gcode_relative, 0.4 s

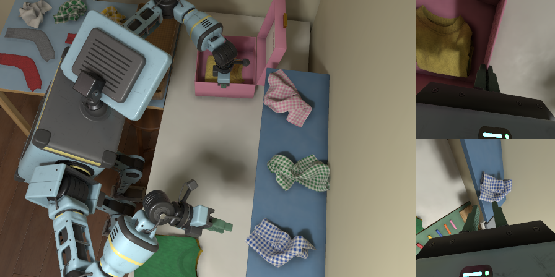R 570 -326 1199, 82 0 -57, 57 0 82, 29. L 497 351 878, 0 0 -100, 7 -100 0, 4. Base. Camera 578 -639 2399, -7 43 -90, 99 13 -1

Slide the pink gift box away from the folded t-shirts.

T2 G91 G1 X38.9 Y6.5 Z0.7 A0.0 B0.2 C1.1 S0.0
